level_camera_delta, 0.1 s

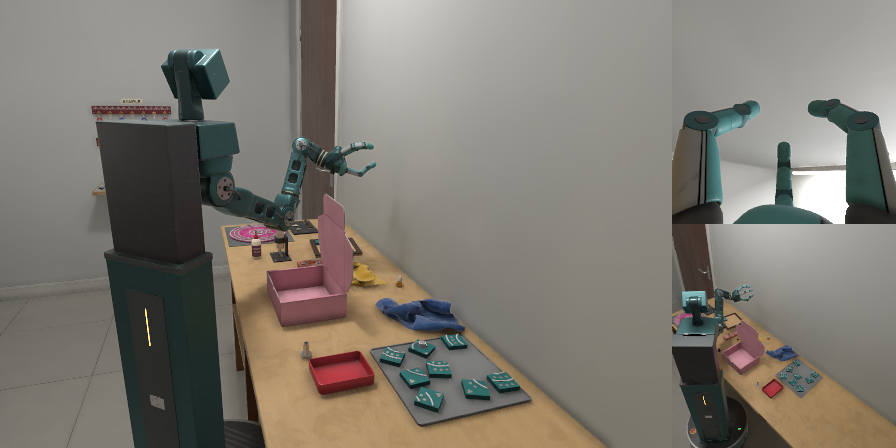R 121 193 1489, 96 -25 -11, -23 -96 18, 65, tips 0 -41 152, 35 20 152, -35 20 152. Base. Camera 1420, 0 29 96, 100 -2 0

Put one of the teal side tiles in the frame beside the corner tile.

R514464462532521491499t500500500i500500500m500500500 B500500500
